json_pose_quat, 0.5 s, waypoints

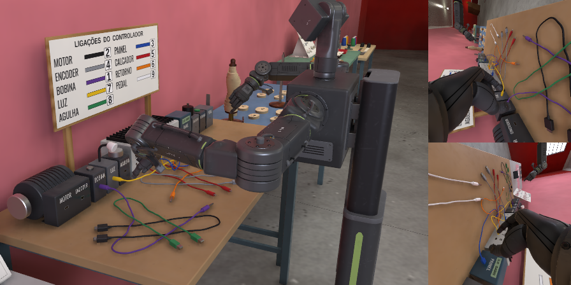R 459 -367 167, 58 4 -81, -8 100 -1, 18, tips 12 18 105, 13 60 105, 6 37 62, -9 34 55, -18 33 49. L 451 368 172, 57 -5 -82, 9 100 0, 18, tips 13 -18 105, 13 -60 105, 5 -37 62, -8 -34 55, -18 -32 50. Base. Camera -155 1332 652, 36 -87 -33, -92 -39 2
{"right": {"position": [0.459, -0.367, 0.167], "rotation": [0.308, -0.037, 0.951, 0.008], "gripper": 0.018, "thumb": [0.012, 0.018, 0.105], "index": [0.013, 0.060, 0.105], "middle": [0.006, 0.037, 0.062], "ring": [-0.009, 0.034, 0.055], "little": [-0.018, 0.033, 0.049]}, "left": {"position": [0.451, 0.368, 0.172], "rotation": [0.299, 0.043, 0.953, -0.013], "gripper": 0.018, "thumb": [0.013, -0.018, 0.105], "index": [0.013, -0.060, 0.105], "middle": [0.005, -0.037, 0.062], "ring": [-0.008, -0.034, 0.055], "little": [-0.018, -0.032, 0.050]}, "base": [0.000, 0.000, 0.000]}

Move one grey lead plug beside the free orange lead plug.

{"right": {"position": [0.452, -0.369, 0.242], "rotation": [0.300, -0.044, 0.953, 0.012], "thumb": [0.013, 0.018, 0.105]}, "left": {"position": [0.452, 0.368, 0.244], "index": [0.013, -0.060, 0.106], "middle": [0.005, -0.036, 0.063], "little": [-0.017, -0.033, 0.049]}}
